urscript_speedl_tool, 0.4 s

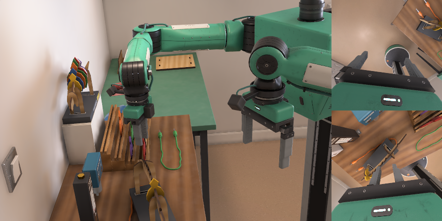R -119 613 1110, 1 100 0, 34 -1 94, 34. L 180 478 779, -1 100 1, -47 -1 89, 110. Camera 852, -3 43 90, 100 7 0

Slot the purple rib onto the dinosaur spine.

speedl(in_tool([0.089, 0.119, 0.023, 0.01, 0.00, 0.69]), a=5) # right
rq_move(176) # right
speedl(in_tool([0.000, 0.000, 0.000, 0.00, 0.00, 0.00]), a=5) # left
rq_move(0) # left
